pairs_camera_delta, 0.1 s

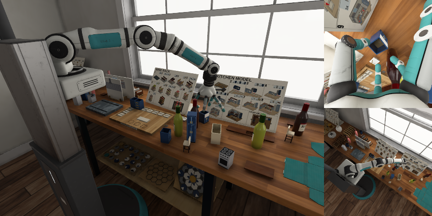R 270 -11 1105, -1 85 53, -80 31 -51, 70, tips 0 -43 147, 112 -37 129, 25 35 147, -25 35 147, -113 -37 129. Base. Camera 614, -6 -89 -45

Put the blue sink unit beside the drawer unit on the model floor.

position x=-3 y=+22 z=+15 rotation rx=-0.1 ry=-1.8 rz=-0.8 grip=+1 thumb thumb_x=+0 thumb_y=+0 thumb_z=+0 index index_x=+0 index_y=+0 index_z=-1 middle middle_x=+0 middle_y=+1 middle_z=+0 ring ring_x=+0 ring_y=+0 ring_z=+0 little little_x=+1 little_y=+0 little_z=+0 | base forward=+0 left=+0 turn_left=+0.0
